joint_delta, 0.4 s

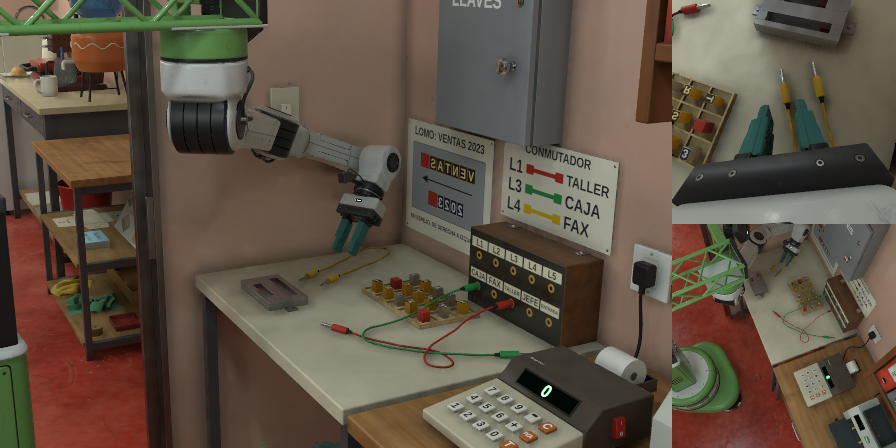R joints -49 79 109 37 -105 -110 -9, 771 235 68, -60 -24 -76, -37 93 0, 30. Torso joints 426. Base. Camera -307 -1335 664, 54 80 -27, 83 -56 0

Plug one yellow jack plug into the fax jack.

R500496496486497500498500 B500500500
